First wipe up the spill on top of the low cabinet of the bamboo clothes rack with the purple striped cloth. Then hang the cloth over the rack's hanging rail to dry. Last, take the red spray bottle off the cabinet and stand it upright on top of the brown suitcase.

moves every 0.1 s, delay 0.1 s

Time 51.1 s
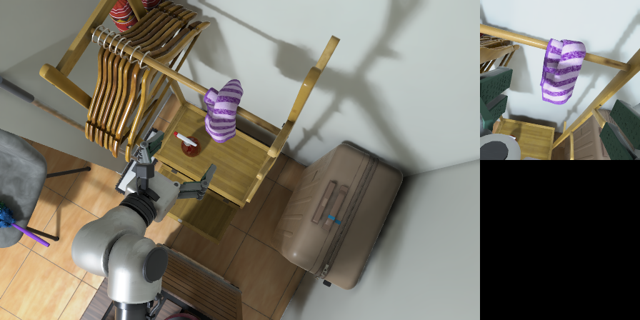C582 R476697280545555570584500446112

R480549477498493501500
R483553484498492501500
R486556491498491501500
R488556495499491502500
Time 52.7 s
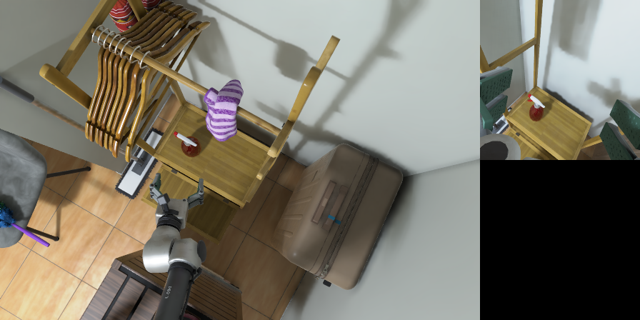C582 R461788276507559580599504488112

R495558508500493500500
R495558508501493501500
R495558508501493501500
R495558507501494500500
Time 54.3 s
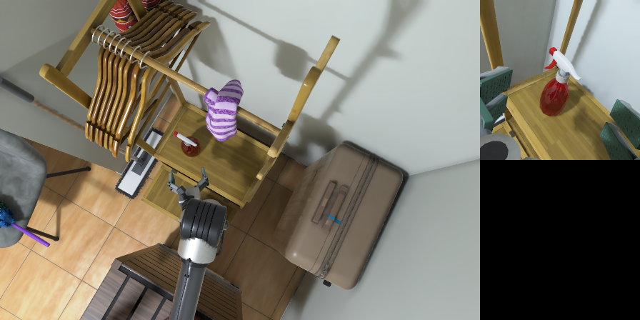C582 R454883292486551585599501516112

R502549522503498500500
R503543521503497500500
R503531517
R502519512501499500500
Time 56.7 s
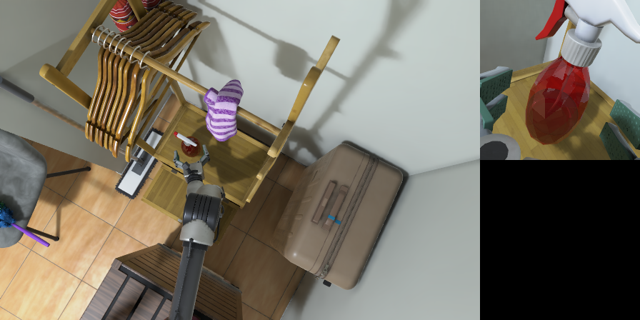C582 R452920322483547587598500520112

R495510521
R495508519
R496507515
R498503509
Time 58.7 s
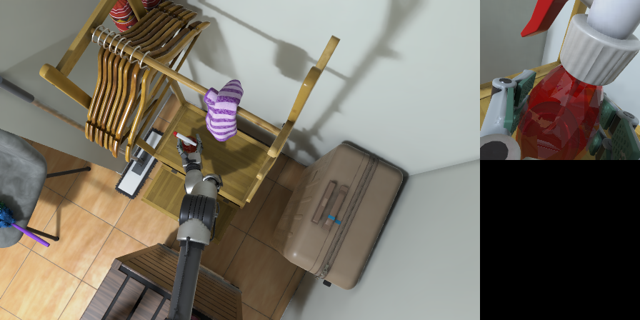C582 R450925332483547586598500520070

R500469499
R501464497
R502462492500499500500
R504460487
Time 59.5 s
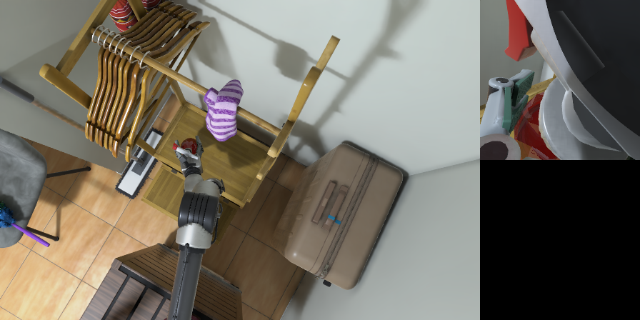C582 R452899323481547586598499522074

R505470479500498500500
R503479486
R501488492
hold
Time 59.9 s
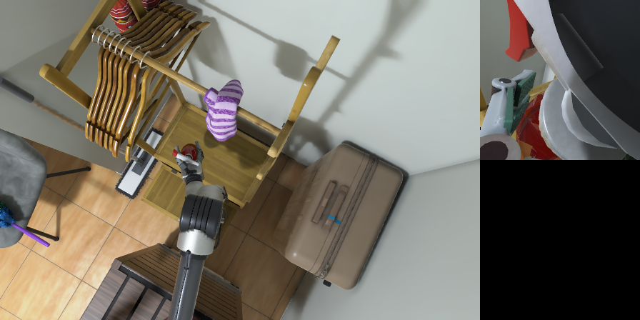C582 R454888316479548585597500524069

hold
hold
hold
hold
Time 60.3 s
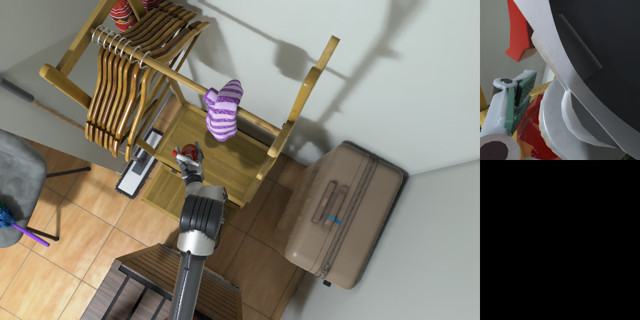C582 R454888316479548585597500524069

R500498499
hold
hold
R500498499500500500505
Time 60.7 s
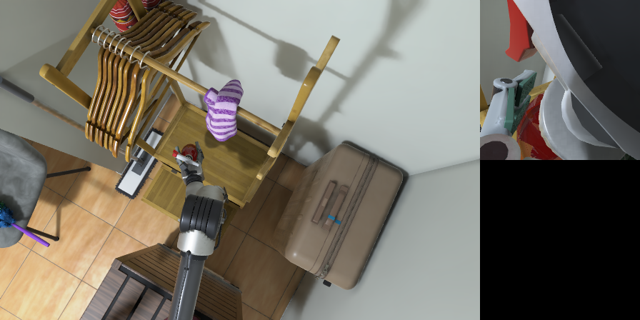C582 R454888316479548585597500524069

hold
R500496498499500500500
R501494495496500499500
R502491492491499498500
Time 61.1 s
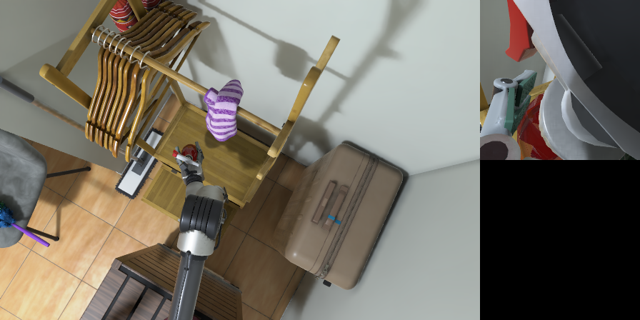C582 R454888316479548585597500524068

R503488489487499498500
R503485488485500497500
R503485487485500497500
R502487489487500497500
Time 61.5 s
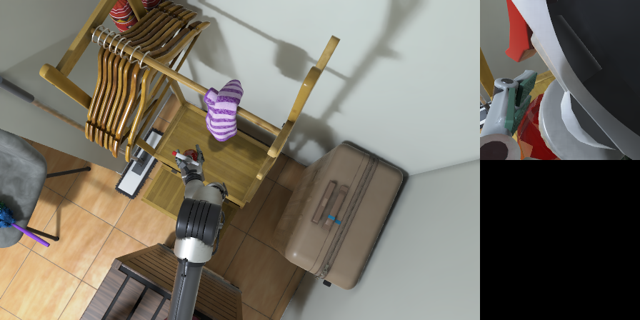C582 R455884311480563575597501524068

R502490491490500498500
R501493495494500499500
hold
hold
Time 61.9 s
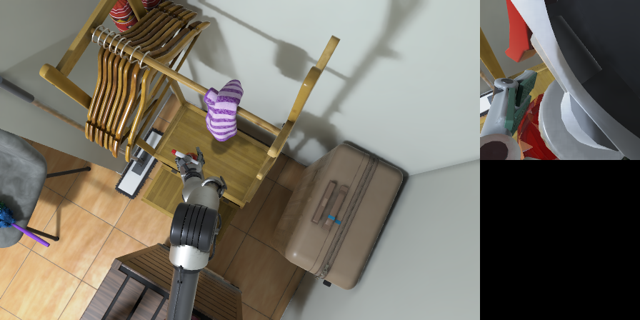C582 R456881309481572567597502525068

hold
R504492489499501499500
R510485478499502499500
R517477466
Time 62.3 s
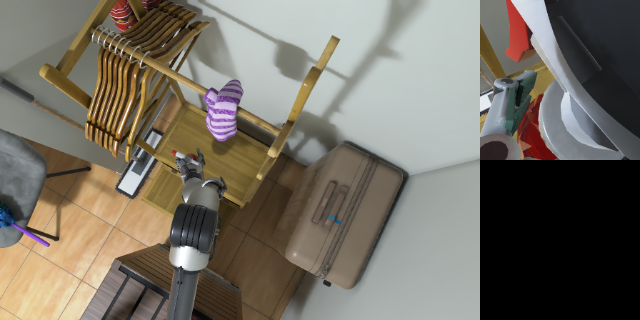C582 R457880306482573566597502524068

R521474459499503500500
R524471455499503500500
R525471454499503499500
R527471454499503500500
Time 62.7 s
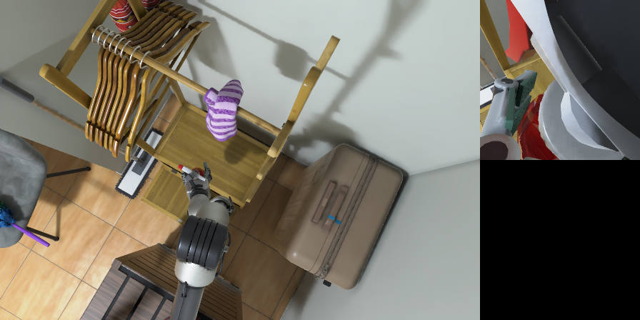C582 R465870290485573566598502520068

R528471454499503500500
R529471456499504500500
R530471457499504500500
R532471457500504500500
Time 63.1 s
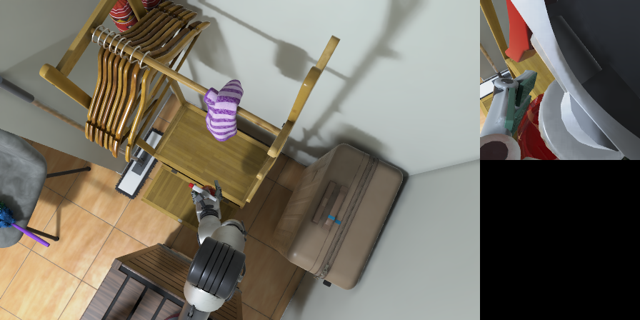C582 R475859272488574566599502515068

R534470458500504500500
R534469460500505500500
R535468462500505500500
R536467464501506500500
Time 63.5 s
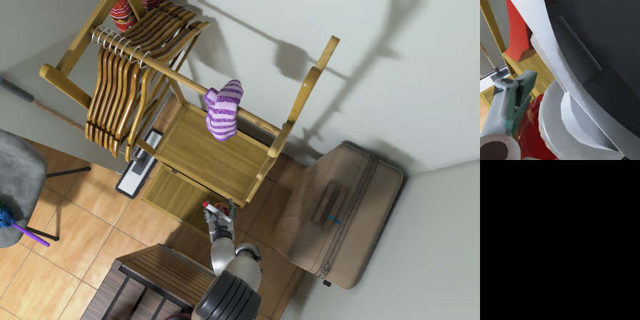C582 R488847256491574567599503510068

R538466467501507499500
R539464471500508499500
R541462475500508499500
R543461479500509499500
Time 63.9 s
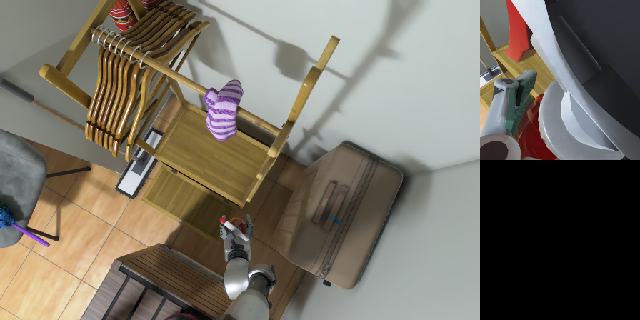C582 R503834243497573568600503501068

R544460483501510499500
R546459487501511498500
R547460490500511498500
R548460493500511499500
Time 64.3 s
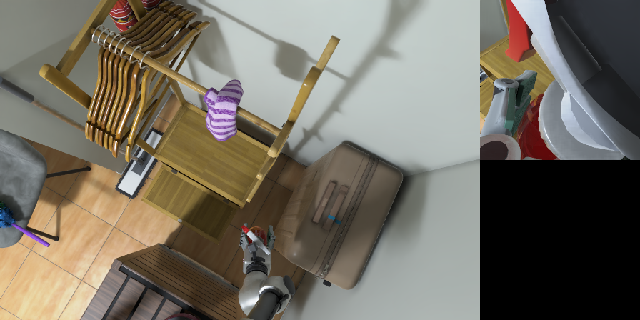C582 R520819236506572569599503488068

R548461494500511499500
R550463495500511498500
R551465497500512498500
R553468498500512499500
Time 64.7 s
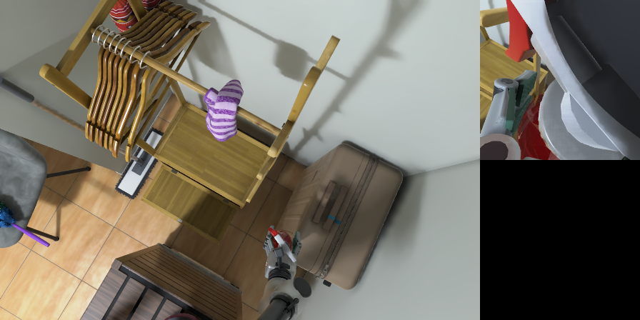C582 R540806233516572567597502474068

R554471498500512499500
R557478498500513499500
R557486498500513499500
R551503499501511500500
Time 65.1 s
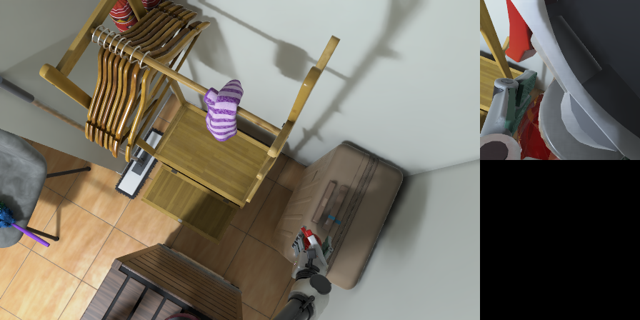C582 R562797232527573563591502459068

R540518500501509500500
R525529500500506500500
R511530499
R502526498
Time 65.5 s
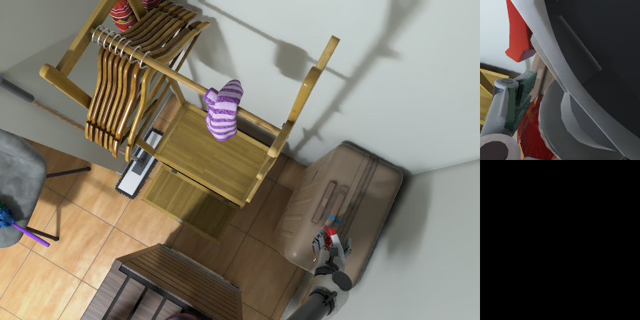C582 R576805232533573560587503450068

R500520499
R499511499
hold
R498498499
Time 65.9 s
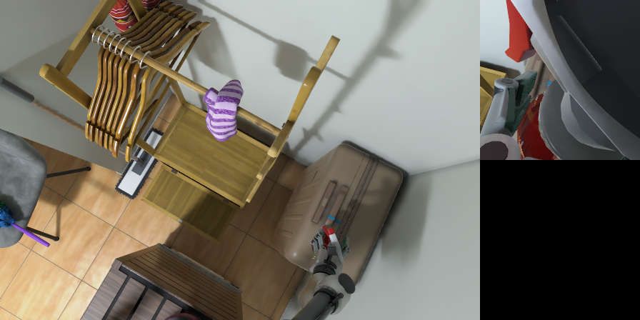C582 R576813231533572560586502450068

hold
hold
hold
hold
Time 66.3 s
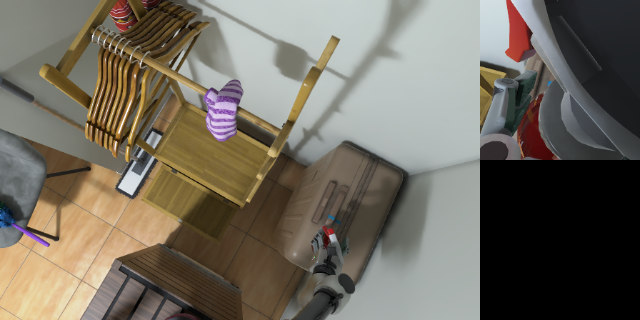C582 R576813231533572560586502450068

hold
R497497500
hold
hold
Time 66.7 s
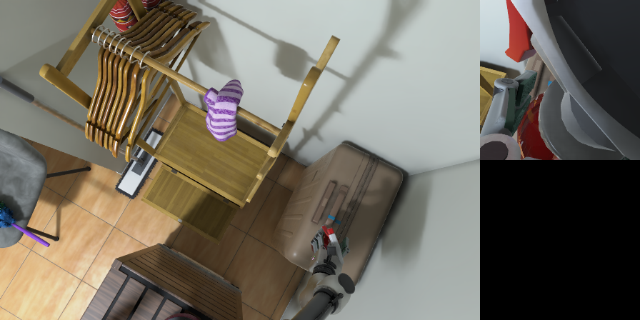C582 R576813232533572560586502450068

R499498499
hold
R499499499
R498501499
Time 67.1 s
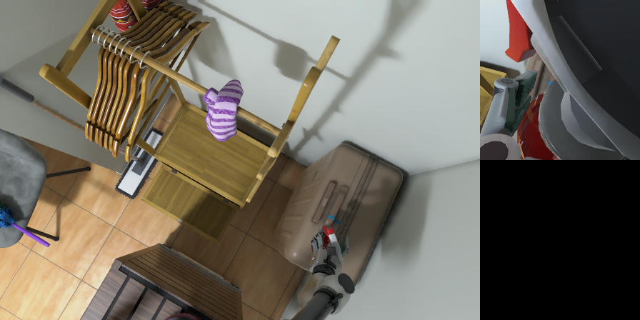C582 R576813232533572560586502450068

R498503499
R498504499
R499504499
R499504499
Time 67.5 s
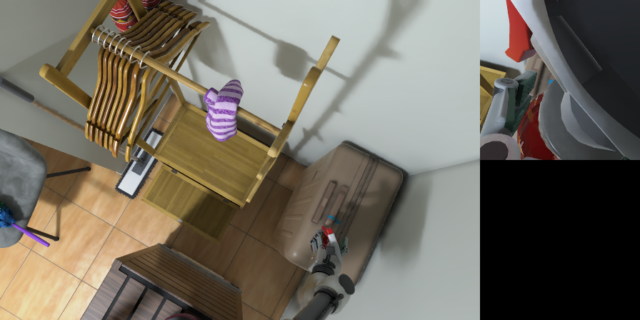C582 R576815231533572560586502450068

R499504500
R498503500
R498503499
R498504499
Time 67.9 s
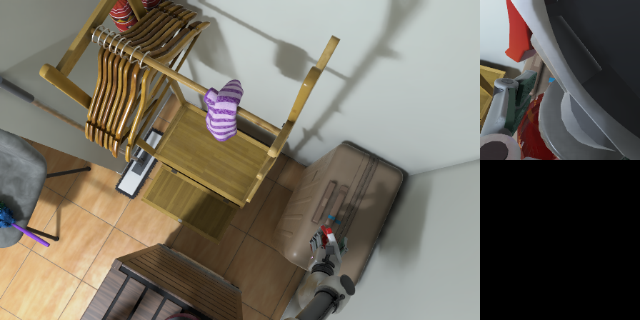C582 R576817232533572560586502450068

R498504499
R498504500
R499503500
R499504499
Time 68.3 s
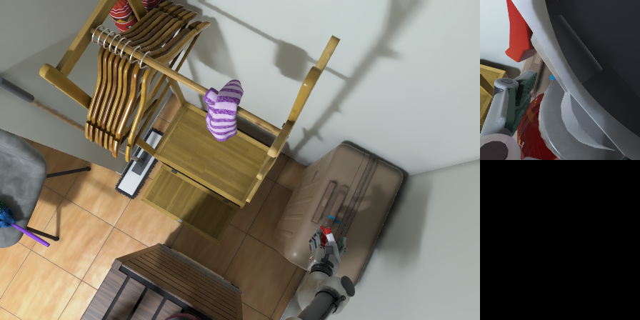C582 R576819232533572561586502450068

R499497499
hold
R499497500
hold
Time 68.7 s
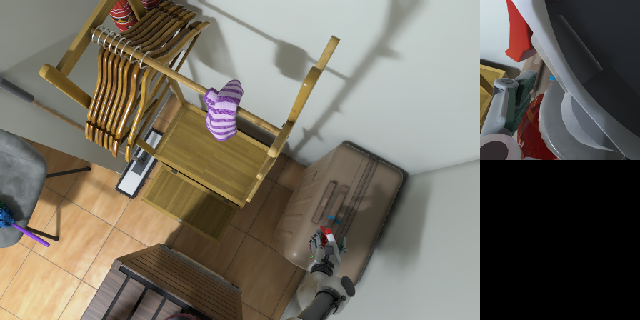C582 R576819231533572560586503450068

hold
hold
hold
R498498499
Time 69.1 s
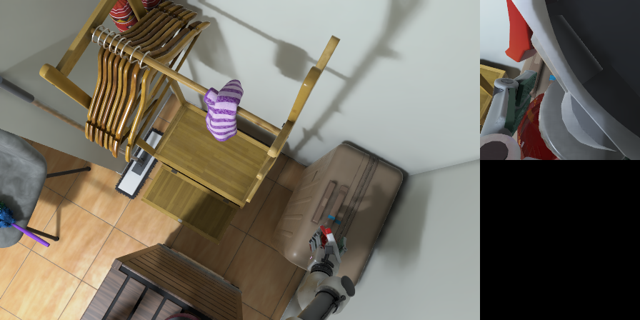C582 R576819231533572560586502450068

R498499500
hold
R499500500
hold
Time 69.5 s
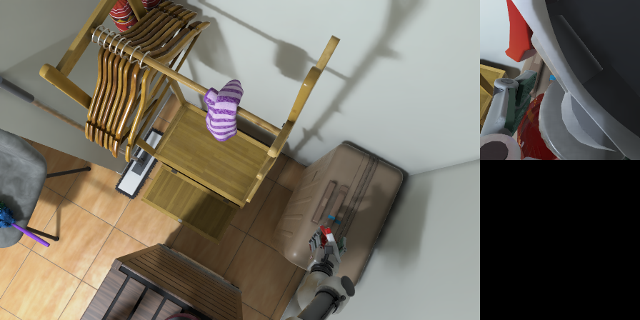C582 R576819232533572560586502450068

R499499499
hold
hold
R499497499
